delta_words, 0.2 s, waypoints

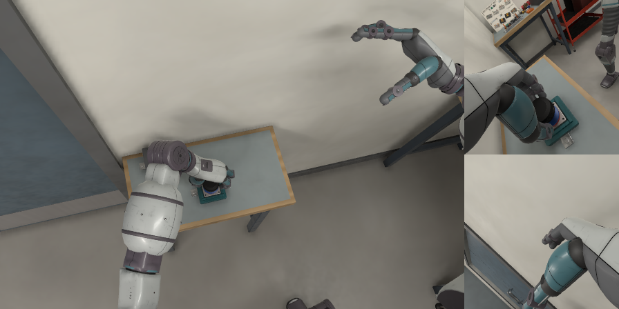R 334 674 443, -94 5 -33, -33 -23 91, 119, tips 21 -14 152, 30 130 154, 6 130 155. L 3 1209 339, -1 100 0, -100 -1 -9, 54, tips 22 -21 153, 34 -96 155, 9 -95 154. Camera 1284, 6 94 34, 100 -6 0

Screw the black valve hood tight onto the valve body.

R down 1 tipaway 0t500500500m500500500 L right 1 up 2 near 1 ccw 20 open 2t500501500i500499500m500499500
